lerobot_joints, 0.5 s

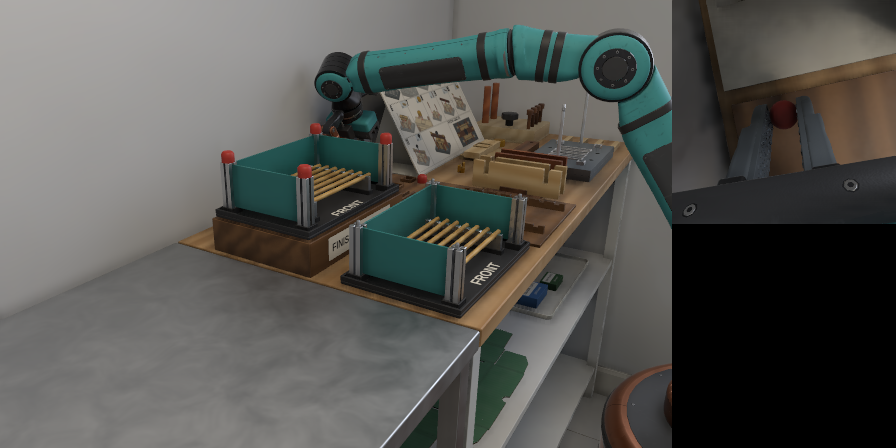R joints -22 28 72 -29 86 -76, 887 222 49, 10 -48 -87, -98 -21 0, 21. Base. Camera -117 1295 439, 67 -65 -36, -70 -71 -1
{"j1.pos": -22.2, "j2.pos": 27.6, "j3.pos": 71.9, "j4.pos": -28.6, "j5.pos": 86.5, "j6.pos": -76.5, "grip.pos": 19, "forward.pos": 0.0, "left.pos": 0.0, "turn_left.pos": 0.0}

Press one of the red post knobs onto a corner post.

{"j1.pos": -27.5, "j2.pos": 21.2, "j3.pos": 72.6, "j4.pos": -28.0, "j5.pos": 94.0, "j6.pos": -74.3, "grip.pos": 0, "forward.pos": 0.0, "left.pos": 0.0, "turn_left.pos": 0.0}
